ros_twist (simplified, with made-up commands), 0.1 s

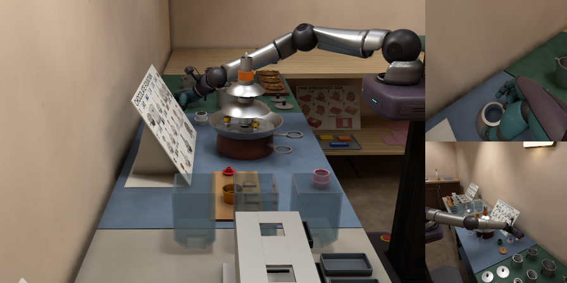R 816 -254 50, 56 31 -77, 48 -88 0, 42, tips 15 7 124, 15 85 125, 7 44 74, -10 40 66, -21 40 59. Base. Camera 685 1435 642, -2 -92 -39, -100 2 -1

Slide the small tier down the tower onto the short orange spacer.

twist: {linear: {x: 0.001, y: -0.003, z: -0.025}, angular: {x: 0.00, y: 0.00, z: 0.00}}
gripper: {position: 0.036}
thumb: {thumb_x: 0.000, thumb_y: 0.000, thumb_z: 0.000}
index: {index_x: 0.000, index_y: -0.013, index_z: 0.000}
middle: {middle_x: 0.000, middle_y: 0.000, middle_z: 0.000}
ring: {ring_x: 0.000, ring_y: 0.000, ring_z: 0.000}
little: {little_x: 0.000, little_y: 0.000, little_z: 0.000}
cmd_vel: {linear: {x: 0.000, y: 0.000}, angular: {z: 0.00}}
